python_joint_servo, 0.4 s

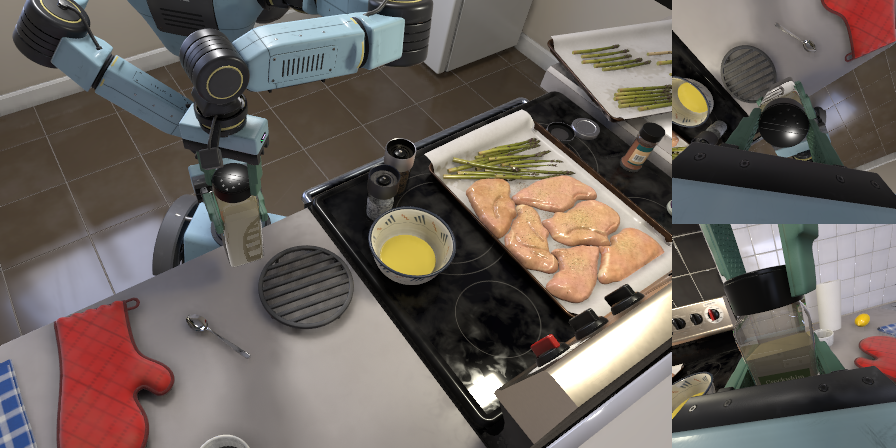R joints 97 -17 -125 85 -6 -67 -51, 492 245 192, 82 58 0, 58 -82 1, 63. L joints 111 43 -97 91 -75 97 -134, 480 236 267, 1 0 -100, -4 -100 0, 62. Torso joints 361. Camera 989 489 890, -60 -10 -79, -23 97 4
right.servo_j([1.685, -0.299, -2.183, 1.485, -0.111, -1.172, -0.887])
right.gripper.move(0.063)
left.servo_j([1.930, 0.748, -1.689, 1.591, -1.312, 1.690, -2.334])
left.gripper.move(0.062)
torso.move(0.361)

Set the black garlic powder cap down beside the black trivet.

right.servo_j([1.686, -0.296, -2.182, 1.490, -0.111, -1.176, -0.884])
right.gripper.move(0.053)
left.servo_j([1.938, 0.747, -1.701, 1.591, -1.312, 1.687, -2.059])
left.gripper.move(0.052)
